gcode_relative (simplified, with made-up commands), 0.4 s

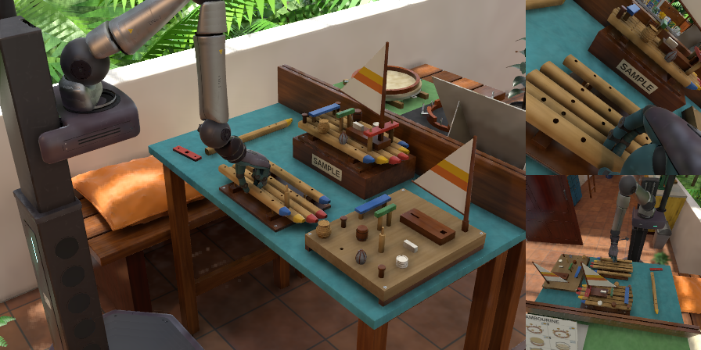R 382 -219 64, 1 2 -100, 100 1 1, 19, tips 15 30 124, 23 64 125, 6 64 125, -10 43 56, -22 42 51. Base. Camera -476 -1471 986, 50 70 -50, 80 -59 -3

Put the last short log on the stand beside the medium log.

G91 G1 X0.0 Y-0.1 Z-4.7 A0.0 B0.0 C0.0 S4.8
M100 (index) 1.0 0.6 0.0
